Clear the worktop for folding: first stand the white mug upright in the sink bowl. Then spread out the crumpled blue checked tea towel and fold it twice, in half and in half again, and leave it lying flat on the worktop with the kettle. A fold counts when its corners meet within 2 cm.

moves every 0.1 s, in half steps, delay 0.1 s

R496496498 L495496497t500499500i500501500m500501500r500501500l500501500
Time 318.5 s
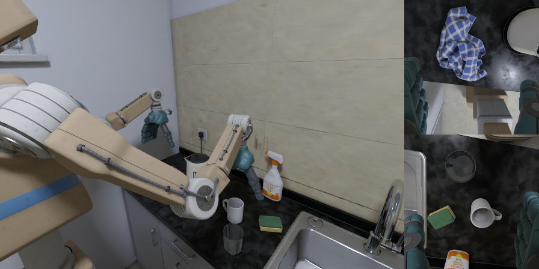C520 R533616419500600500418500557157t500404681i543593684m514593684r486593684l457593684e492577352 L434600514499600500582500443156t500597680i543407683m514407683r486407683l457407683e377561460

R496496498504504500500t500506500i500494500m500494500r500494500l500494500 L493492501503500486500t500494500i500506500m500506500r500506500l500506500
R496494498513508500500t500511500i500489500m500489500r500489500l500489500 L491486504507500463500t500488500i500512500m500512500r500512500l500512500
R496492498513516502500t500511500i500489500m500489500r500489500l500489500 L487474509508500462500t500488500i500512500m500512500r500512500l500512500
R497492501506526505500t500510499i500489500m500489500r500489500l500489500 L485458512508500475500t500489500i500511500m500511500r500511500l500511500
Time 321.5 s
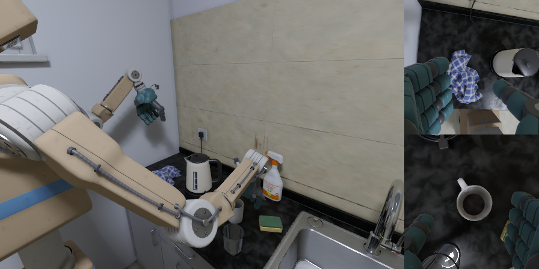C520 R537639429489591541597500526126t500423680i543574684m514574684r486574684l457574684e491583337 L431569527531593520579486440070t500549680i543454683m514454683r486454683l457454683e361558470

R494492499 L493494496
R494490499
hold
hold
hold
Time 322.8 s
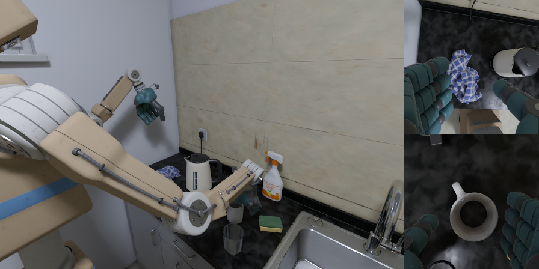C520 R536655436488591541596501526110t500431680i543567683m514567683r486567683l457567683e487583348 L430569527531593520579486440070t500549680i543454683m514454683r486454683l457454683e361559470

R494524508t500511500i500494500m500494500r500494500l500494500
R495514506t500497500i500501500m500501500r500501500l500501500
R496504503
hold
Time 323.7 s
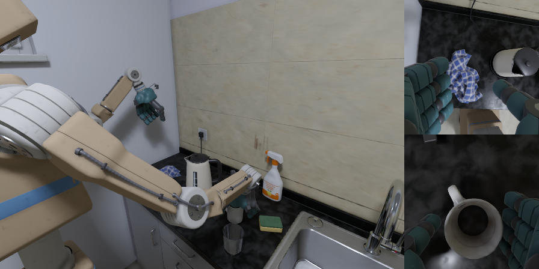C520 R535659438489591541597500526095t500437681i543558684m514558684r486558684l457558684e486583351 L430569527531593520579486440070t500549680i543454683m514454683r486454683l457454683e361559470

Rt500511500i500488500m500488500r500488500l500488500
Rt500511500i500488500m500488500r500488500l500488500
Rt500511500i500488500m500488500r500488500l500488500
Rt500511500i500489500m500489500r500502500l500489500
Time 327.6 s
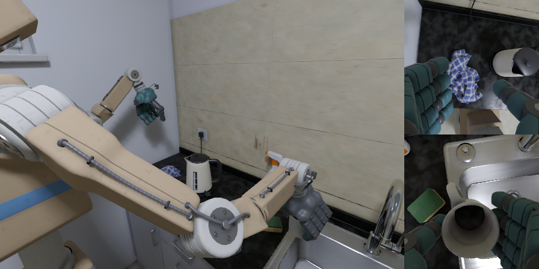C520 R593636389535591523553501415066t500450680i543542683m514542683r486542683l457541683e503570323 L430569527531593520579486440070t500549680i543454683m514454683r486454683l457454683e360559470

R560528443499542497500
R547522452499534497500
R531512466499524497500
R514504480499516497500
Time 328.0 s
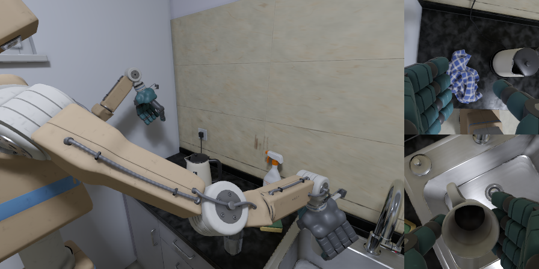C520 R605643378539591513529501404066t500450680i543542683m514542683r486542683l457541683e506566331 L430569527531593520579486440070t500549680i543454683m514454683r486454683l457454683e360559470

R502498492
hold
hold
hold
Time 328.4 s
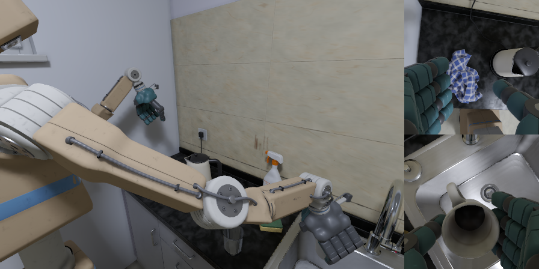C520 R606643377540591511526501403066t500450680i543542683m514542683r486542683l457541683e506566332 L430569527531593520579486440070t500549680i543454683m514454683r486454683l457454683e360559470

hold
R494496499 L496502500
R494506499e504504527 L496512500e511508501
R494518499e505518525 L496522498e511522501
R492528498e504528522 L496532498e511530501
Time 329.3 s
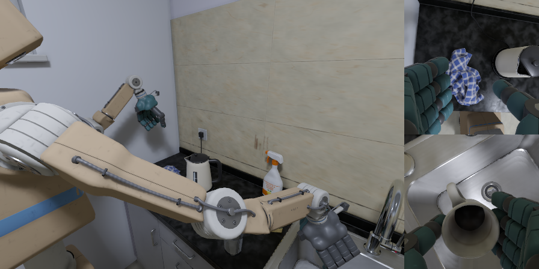C520 R607655377540591511526500403066t500450680i543542683m514542683r486542683l457541683e506577334 L430581527531593520579486440070t500549680i543454683m514454683r486454683l457454683e360571470

R492526498e503528520 L496532500e511532501
R493528496e504528522 L495534497e511532501
R494530495e504528522 L495534497e511532501
R495528497e504528522 L496534498e511532501
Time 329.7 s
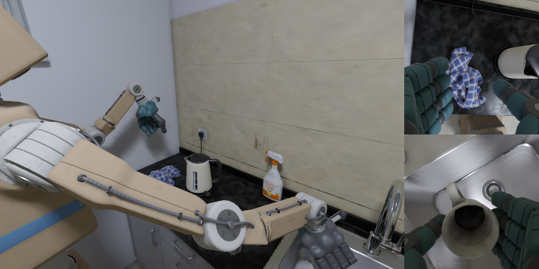C520 R606664377540591511526500403066t500450680i543542683m514542683r486542683l457541683e506585334 L430589527531593520579486440070t500549680i543454683m514454683r486454683l457454683e360579470

R494526499e505530521 L497532501e511530501
R494528499e503530520 L496532500e511532501
R493532496e504530522 L496536498e511534501
R493530496e504530522 L496536498e511534501
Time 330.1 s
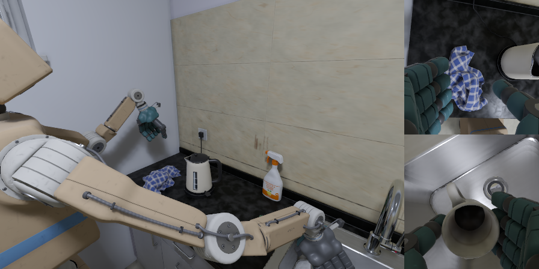C520 R606672377541591511526500403066t500450680i543542683m514542683r486542683l457541683e506593334 L430598527531593520579486440070t500549680i543454683m514454683r486454683l457454683e360588470

R494528499e505530521 L496534498e511532501
R494528499e504530518 L496532500e510532503
R494530499e503532520 L496534500e511534501
R495530497e505532521 L496536498e511536501
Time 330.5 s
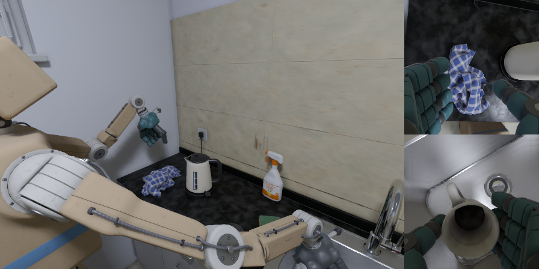C520 R606681377540591511526500403066t500450680i543542683m514542683r486542683l457541683e506602333 L430606527531593520579486440070t500549680i543454683m514454683r486454683l457454683e360596470

R495530497e504532518 L496536498e511536501
R494528499e504532518 L496534498e510534503
R494528499e504532518 L496532498e510532503
R495528497e504532518 L496534498e510534503
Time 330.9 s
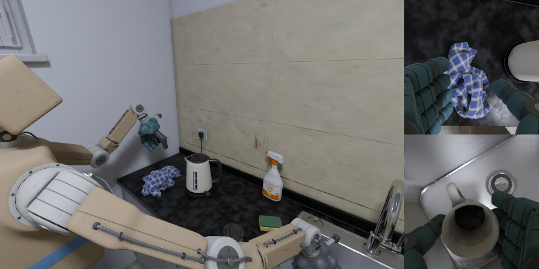C520 R606689378540591511526500403066t500450680i543542683m514542683r486542683l457541683e506611333 L430615527531593520579486440070t500549680i543454683m514454683r486454683l457454683e360605471

R495530497e504532518 L496534500e510534503
R495528497e505534516 L496532500e510534503
R496522500e505534512 L496526498e511530505
R496514500e504532509 L496520498e512526506
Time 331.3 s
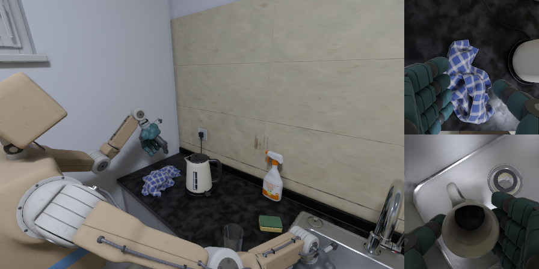C520 R606697377540591511526500403066t500450680i543542683m514542683r486542683l457541683e506620332 L430623527531593520579486440070t500549680i543454683m514454683r486454683l457454683e360613471

R495504497e504516513
R495494497e504500518 L496500500
hold
hold
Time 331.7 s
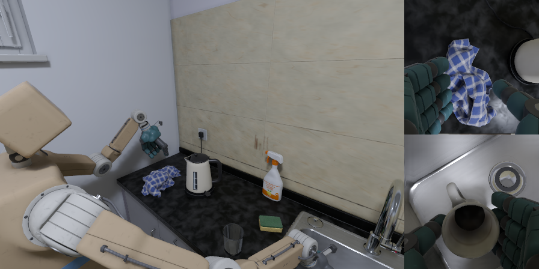C520 R606699377541591511526500403066t500450680i543542683m514542683r486542683l457541683e507623331 L430624527532593520579486440070t500549680i543454683m514454683r486454683l457454683e360615472

hold
hold
R495496497
R495500497
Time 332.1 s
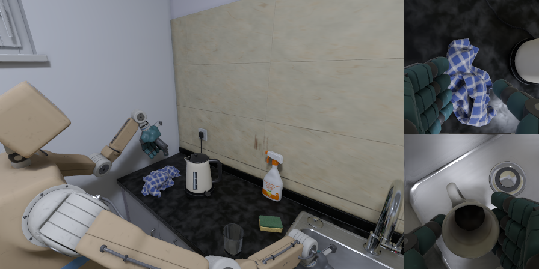C520 R606699378541591511526500403066t500450680i543542683m514542683r486542683l457541683e507623331 L430625527531593520579486440070t500549680i543454683m514454683r486454683l457454683e360615472

R495502497
R496504500
R496504500
R492506498
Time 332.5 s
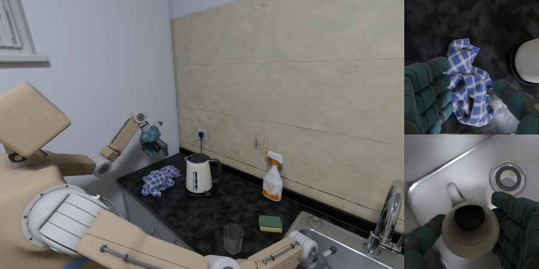C520 R607701378541591511526500403066t500450680i543542683m514542683r486542683l457541683e507622332 L430625527531593520579486440070t500549680i543454683m514454683r486454683l457454683e360615472

R491510495
R491512495
hold
hold
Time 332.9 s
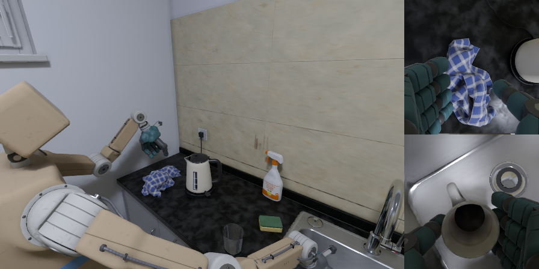C520 R607701378541590512526500404066t500450680i543541683m514542683r486542683l457541683e507622333 L430625527531593520579486440070t500549680i543454683m514454683r486454683l457454683e361615472

R489506495t500522496i500490498m500490498r500490498l500490498
R489498495t500507500i500497500m500497500r500497500l500497500
R491484495t500499500i500501500m500501500r500501500l500501500
R493470496t500499500i500501500r500501500l500501500
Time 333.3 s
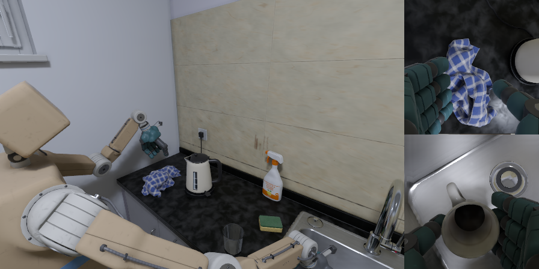C520 R606700378541591511526500403068t500449680i543542683m514542683r486542683l457542683e507622332 L430625527531593520579486440070t500549680i543454683m514454683r486454683l457454683e361615472

R496464498t500499500i500502500m500502500r500502500l500502500
R495470497t500498500i500502500m500502500r500502500l500502500
Rt500495500i500507500m500508500r500508500l500507500
R496492500500500500500t500489500i500513500m500516500r500515500l500513500
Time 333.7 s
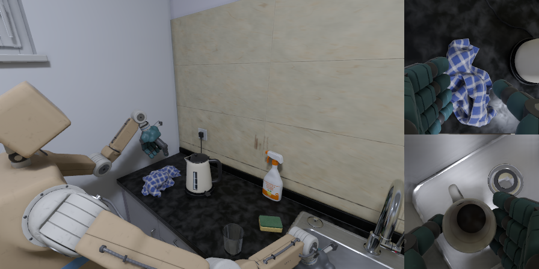C520 R606696377541591511526500403073t500446680i543545684m514545684r486545684l457545684e507622329 L430625527531593520579486440070t500549680i543454683m514454683r486454683l457454683e360615472

Rt500485500i500516500m500519499r500521499l500516500
Rt500490500m500512500r500515499
Rt500496500r500506500
Ri500501500m500501500l500501500
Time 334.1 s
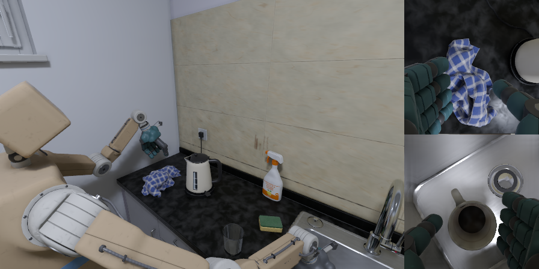C520 R606695378541591511526500403101t500435680i543561683m514561683r486561683l457561683e507622329 L430625527531593520579486440070t500549680i543454683m514454683r486454683l457454683e360615472

R496492498 L496494498
R496484498e503484520 L496486498e510486498
R496472498e502472521 L496474498e508474497
R496462498e502462521 L496464498e508462497
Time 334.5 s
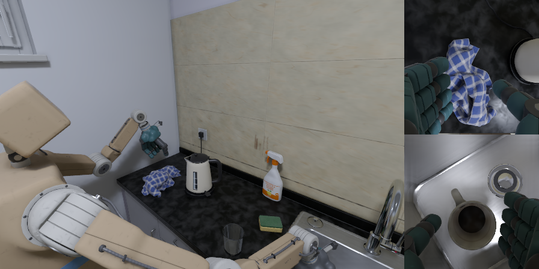C520 R606694378540591511526500403101t500435680i543562683m514562683r486562683l457562683e507620329 L430623527531593520579486440070t500549680i543454683m514454683r486454683l457454683e360613472

R495456497e501456521 L496458498e508456497
R496448500e502452519 L497450501e510450498
R496444500e503452517 L497448501e511448501
R496450498e502454519 L496454498e510454498
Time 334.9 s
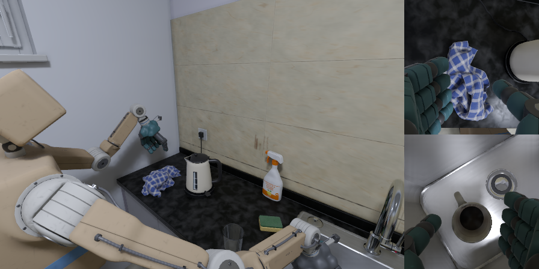C520 R606684378541591511526500403101t500435680i543562683m514562683r486562683l457562683e507611329 L430613527531593520579486440070t500549680i543454683m514454683r486454683l457454683e361603472

R495460497e502456521 L496460498e508458497
R495460497e501456521 L496462498e508458497
R496458498e502454521 L496462500e508458497
R496458498e502454521 L496462500e508458497
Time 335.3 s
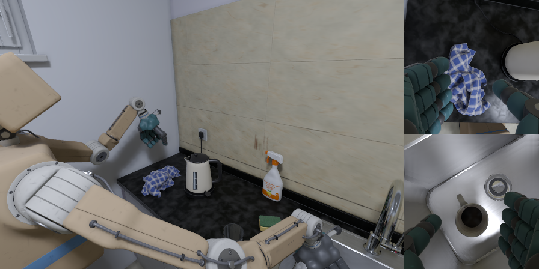C520 R606676377541591511526500403101t500435680i543562683m514562683r486562683l457562683e507602329 L430605527531593520579486440070t500549680i543454683m514454683r486454683l457454683e361594472

R494456499e501456521 L496460498e508456497
R494456499e501454521 L496458498e508456497
R495456497e502452521 L496456498e510454498
R495456497e502452523 L496460498e508456497
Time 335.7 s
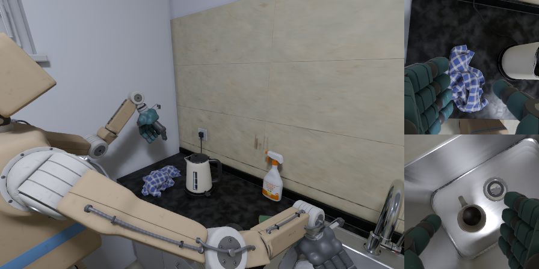C520 R606667377541591511526500403101t500435680i543562683m514562683r486562683l457562683e507593330 L430596527531593520579486440070t500549680i543454683m514454683r486454683l457454683e361586471

R496452498e502452521 L498456499e510454498
R496456500e502454521 L496458500e510456498
R495456497e502454521 L496458500e510456498
R495458497e502454521 L496460498e508458497
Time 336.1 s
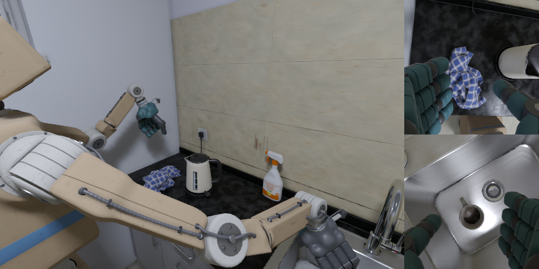C520 R606658378541591511526500403101t500435680i543562683m514562683r486562683l457562683e506584330 L430587527531593520579486440070t500549680i543454683m514454683r486454683l457454683e361577471

R495456497e502454521 L496458498e510456498
R495456497e502454523 L496460498e510458498
R495456497e503452524 L496460498e510456498
R495456497e503452524 L496460498e508456497
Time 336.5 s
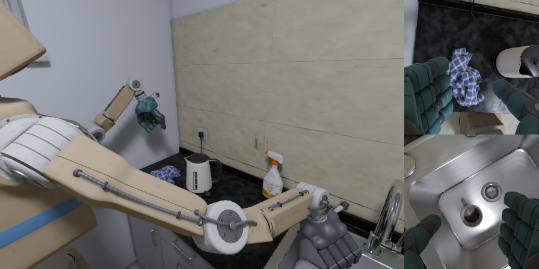C520 R606650377541591511526500403101t500435680i543562683m514562683r486562683l457562683e506576330 L430579527531593520579486440070t500549680i543454683m514454683r486454683l457454683e361568471

R496460500e502452526 L496464500e508458497
R496470500e502456530 L496472500e509466496
R494480499e502472526 L496484498e508478497
hold
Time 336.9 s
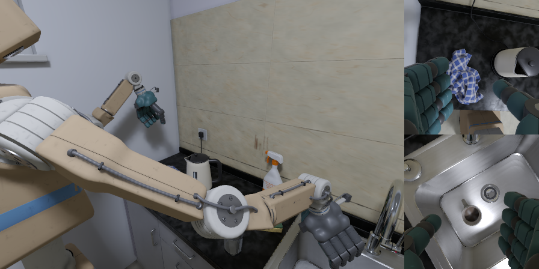C520 R606643378540591511526500403101t500435680i543562683m514562683r486562683l457562683e506568331 L430572527531593520579486440070t500549680i543454683m514454683r486454683l457454683e360562470

hold
hold
hold
hold
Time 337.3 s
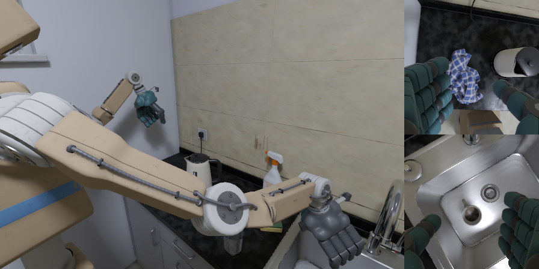C520 R606643378540591511526500403101t500435680i543562683m514562683r486562683l457562683e506569331 L430573527531593520579486440070t500549680i543454683m514454683r486454683l457454683e360562470

R489488499500496500500t500505500i500495500m500495500r500495500l500495500 L496502495500506500500t500496500i500504500m500504500r500504500l500504500
R480482503502488501500t500510500i500490500m500490500r500490500l500490500 L497512489502512501500i500501500m500501500r500501500l500501500
R469474509504478502500t500512500i500488500m500488500r500488500l500488500 L494526481504522502500t500488499i500505500m500505500r500505500l500505500
R455466513504468505500t500512500i500488500m500488500r500488500l500488500 L494538472504532505500t500497500
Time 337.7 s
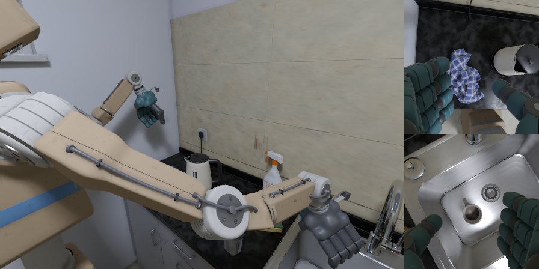C520 R604641378539591514532501405091t500439680i543556684m514556684r486556684l457556684e505570325 L430575526532593518575487435066t500547680i543455683m514455683r486455683l457455683e359565469

R442456517506456505500t500512500i500488500m500488500r500488500l500488500 L495554466505544507500t500490499i500505500m500505500r500505500l500505500
R432446524508446506500t500512500i500488500m500488500r500488500l500488500 L496566460508552511500t500502500i500501500m500501500r500501500l500501500
R426444525509442509500t500512500i500489500m500489500r500489500l500489500 L496574455508554511500
R424442526509440509500t500510500i500495500m500495500r500495500l500495500 L497574453510556512500
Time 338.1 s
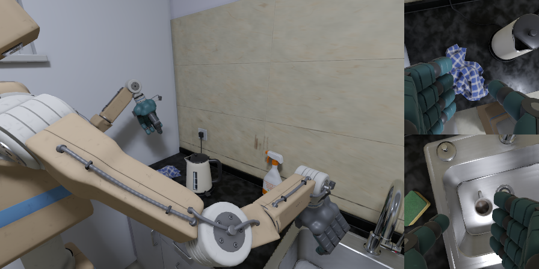C520 R591632383528591530563506422065t500452680i543542684m514542684r486542684l457542684e505569312 L430588517531594512548495412056t500541680i543459683m514459683r486459683l457459683e358574463

R423442528511438510500t500505500i500496500m500496500r500496500l500496500 L497574453512558513500
R422444530511438510500t500501500i500499500m500499500r500499500l500499500 L498574452513556514500
R417448531513438509500t500506499i500496499m500496499r500496499l500496499 L498574452515556514500
R408454536519440507500t500502500i500499500m500499500r500499500l500499500 L498576452515556519500
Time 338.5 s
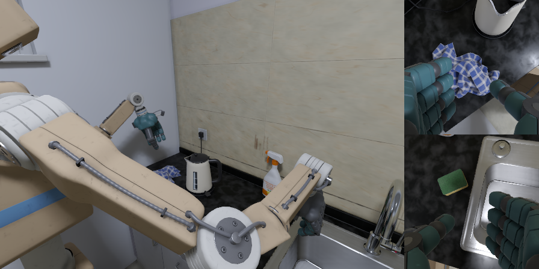C520 R574621390506590544590515459054t500458680i543537684m514537684r486537684l457537684e506565306 L430606507526596508506507400060t500544680i543459683m514459683r486459683l457459683e361585451

R399466538527444505500t500506499i500498500m500498500r500498500l500498500 L498576452512558524500
R392478539534448504500t500501500i500501500m500501500r500501500l500501500 L500578453508558529500
R390488540539452502500 L502580456502560528500
R386498543544458502500i500501500m500501500r500501500l500501500 L502582461497560523500
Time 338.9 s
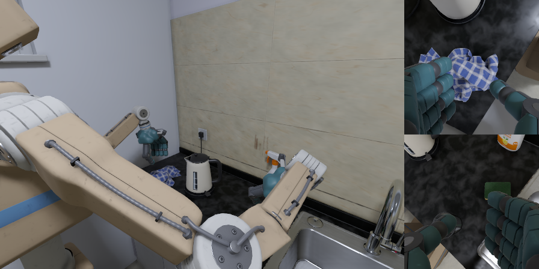C520 R552616398483579559598520502049t500461680i543536683m514536683r486536683l457536683e502567300 L430624496511599506460510409060t500544680i543459683m514459683r486459683l457459683e368591438

R383506544547460504500 L501582462499560515500
R383508544549462505500 L500578464499558506500
R385508545548464502500 L500566469499548502500
R390508543547466501500 L499550475500538500500
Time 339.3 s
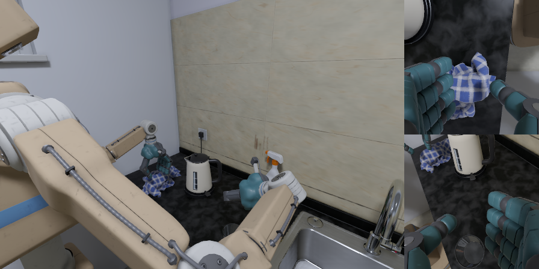C520 R526617408461555574592514537050t500461680i543537683m514537683r486537683l457537683e493578298 L431642489503600502424503435060t500544680i543459683m514459683r486459683l457459683e370594430

R405508537539470502500 L497534483503526499500
R424506531530476502500 L499520488501516498500
R449502521521484502500
R467500512513490502500 L498498499500502500500
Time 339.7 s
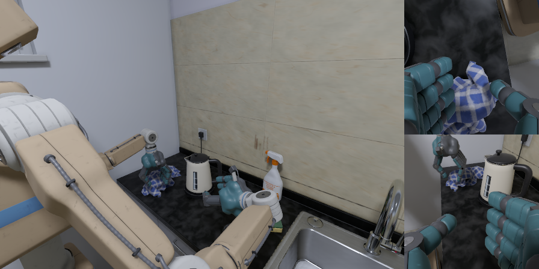C520 R508619416446534577582502557050t500461680i543537683m514537683r486537683l457537683e486588305 L431650485503600501413504450060t500544680i543459683m514459683r486459683l457459683e370596427

hold
hold
R496496498500500500500
R496496500
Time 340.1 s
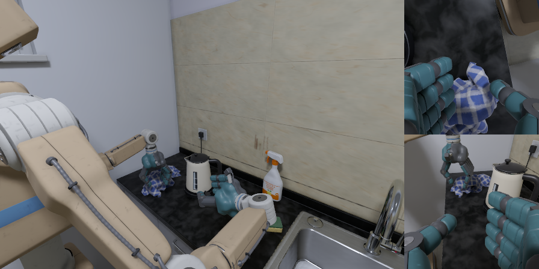C520 R505619417443531576580500560050t500461680i543537683m514537683r486537683l457537683e485589306 L431650485503600501413503450060t500544680i543459683m514459683r486459683l457459683e370596427

hold
hold
hold
R497496501
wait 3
L496508498
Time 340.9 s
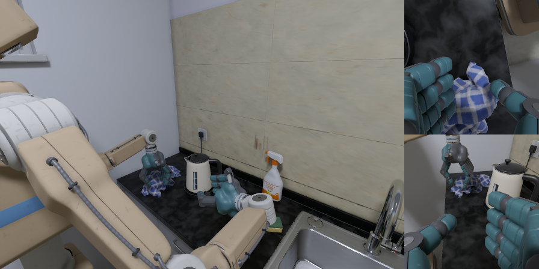C520 R505619417443531576580500560050t500461680i543537683m514537683r486537683l457537683e485589306 L431650485503600501413503450060t500544680i543459683m514459683r486459683l457459683e370596427

L495520497
L493538496
L493552496
L494554495
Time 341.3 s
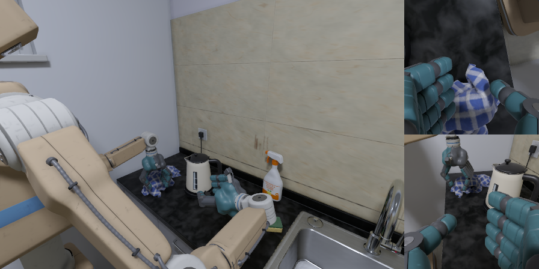C520 R505619417443531576580500560050t500461680i543537683m514537683r486537683l457537683e485589306 L431656485503600501413503450060t500544680i543459683m514459683r486459683l457459683e369596426

L496546495
L496536498
L496528498
L496520498
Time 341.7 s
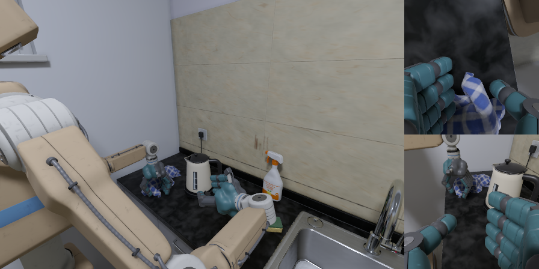C520 R505619417443531576580500560050t500461680i543537683m514537683r486537683l457537683e485589306 L430667484503600501413503450060t500544680i543459683m514459683r486459683l457459683e369597425

L496516498
L496508500
Lt500500501
hold
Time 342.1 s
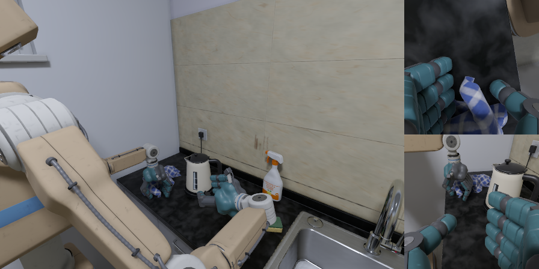C520 R505619417443531576580500560050t500461680i543537683m514537683r486537683l457537683e485589306 L430670484503600501413503450060t500544680i543459683m514459683r486459683l457459683e369597426

Lt500498501i500503500m500503500r500503500l500503500
Lt500495500i500505500m500505500r500505500l500505500
L496502498t500495500
Lt500495500i500505500m500505500r500505500l500505500
Lt500495500i500505500m500505500r500505500l500505500
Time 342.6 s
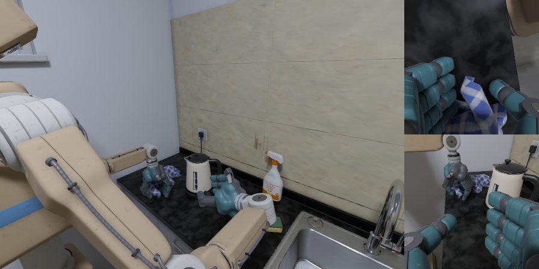C520 R505619417443531576580500560050t500461680i543537683m514537683r486537683l457537683e485589306 L430670484502600501413502450055t500543680i543463684m514463684r486463684l457463684e369596426

Li500505500m500505500r500505500l500505500
Lt500495500i500505500m500505500r500505500l500505500
Li500505500m500505500r500505500l500505500
Lt500495500i500505500m500505500r500505500l500505500
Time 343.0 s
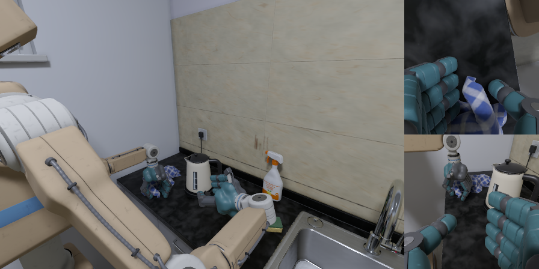C520 R505619417443531576580500560050t500461680i543537683m514537683r486537683l457537683e485589307 L430670484502600501413502450048t500542680i543468683m514468683r486468683l457468683e369596426

Lt500495500i500505500m500505500r500505500l500505500
Lt500501500i500505500m500505500r500505500l500505500
Lt500501500i500505500m500505500r500505500l500505500
Li500505500m500505500r500505500l500505500
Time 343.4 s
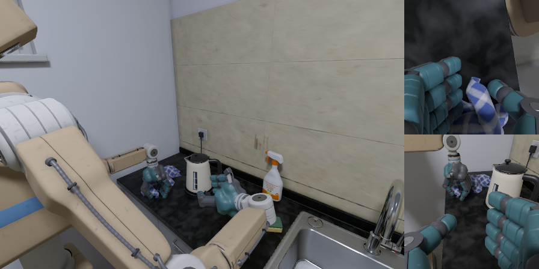C520 R505619417443531576580500560050t500461680i543537683m514537683r486537683l457537683e485589307 L430670484502600501413502450041t500541680i543475683m514475683r486475683l457475683e369596426

Li500505500m500505500r500505500l500505500
Li500505500m500505500r500505500l500505500
Li500505500m500505500r500505500l500505500
Li500505500m500505500r500505500l500505500
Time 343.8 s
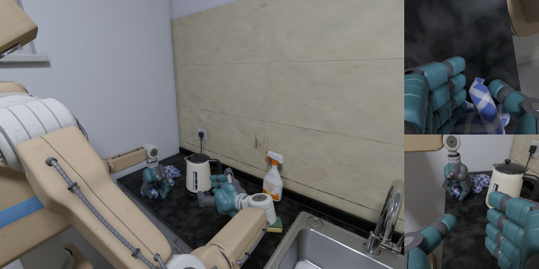C520 R505619417443531576580500560050t500461680i543537683m514537683r486537683l457537683e485589306 L430670484502600501413503450036t500542680i543481683m514481683r486481683l457481683e369596426

Li500505500m500505500r500505500l500505500
Li500505500m500505500r500505500l500505500
Li500505500m500505500r500505500l500505500
Li500505500m500505500r500505500l500505500
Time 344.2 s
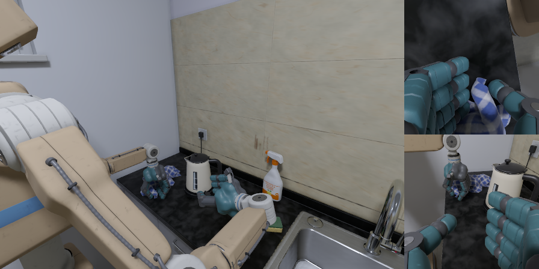C520 R505619417443531576580500560050t500461680i543537683m514537683r486537683l457537683e485589306 L430670484502600501413503450030t500542680i543487683m514487683r486487683l457487683e369596426

Li500505500m500505500r500505500l500505500
Li500505500m500505500r500505500l500505500
Li500505500m500505500r500505500l500505500
Li500505500m500505500r500505500l500505500
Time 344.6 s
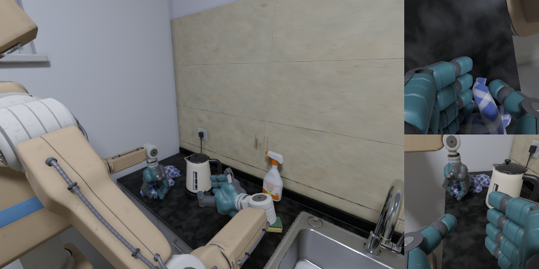C520 R505619417443531576580500560050t500461680i543537683m514537683r486537683l457537683e485589306 L430669484502600501413503450024t500542680i543492684m514492684r486492684l457492684e369596426

Lt500496499i500501499m500501499r500501499l500501499
Lt500484497i500505498m500505498r500505498l500505498
Lt500474493i500508496m500508496r500508496l500508496
Lt500472492i500510496m500510496r500510496l500510496
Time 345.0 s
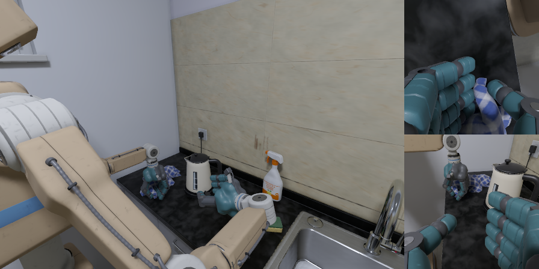C520 R505619417443531576580500560050t500461680i543537683m514537683r486537683l457537683e485589306 L430670484503600501413503450009t500532678i543497682m514497682r486497682l457497682e369597426

Lt500478492i500509496m500509496r500509496l500509496
L496496498t500485495i500507498m500507498r500507498l500507498
hold
hold
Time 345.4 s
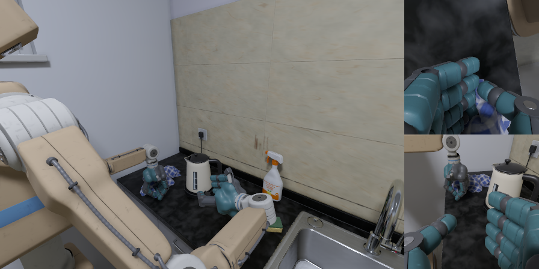C520 R505619417443531576580500560050t500461680i543537683m514537683r486537683l457537683e485589306 L430670484503600501413503450000t500523676i543502681m514502681r486502681l457502681e369597425

Lt500485495
hold
L497486501
L497472501t500484494
L497452501
